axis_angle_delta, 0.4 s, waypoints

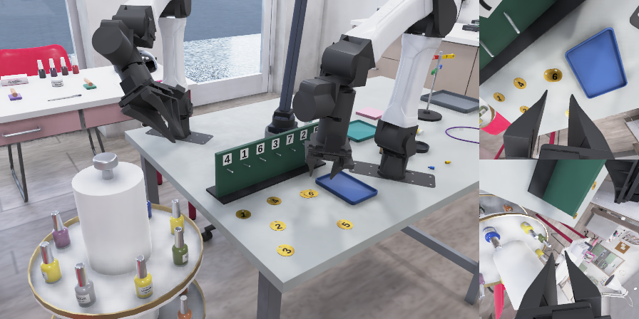R 368 -121 154, 36 66 -66, -29 75 59, 20. L 239 156 62, 8 -5 -100, -24 97 -7, 41. Camera 997 268 474, -83 -33 -46, -38 93 1

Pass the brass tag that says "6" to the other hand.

right position: 0.6 3.2 0.5; rotation: 0.20 0.04 0.98 2.6
left position: -0.5 -0.9 -1.3; rotation: 0.53 0.83 -0.14 5.7
